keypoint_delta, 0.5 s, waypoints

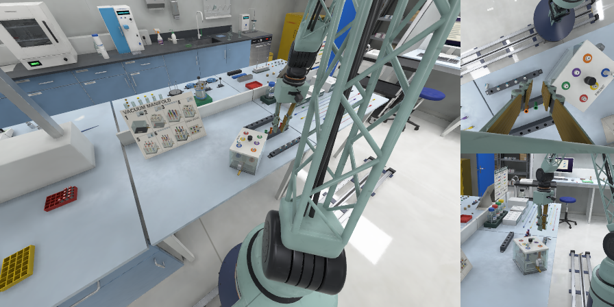R 261 514 653, -1 100 -2, -100 -1 -7, 28. Base. Head -33 48. Camera 727, 0 74 67, 100 0 0

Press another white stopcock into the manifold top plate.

R550534517498499525512501481 B500500500
